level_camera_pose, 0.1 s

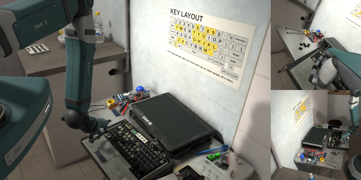R -156 643 692, -11 99 9, 60 -1 80, 6, tips 18 31 106, 18 60 108, 6 44 69. Base. Camera 695, 0 51 86, 100 0 0
R461661423489599509560499580006t500500500i500500500m500500500 B500500500

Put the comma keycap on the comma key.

R465661421491599509563499578003t500501500i500497499
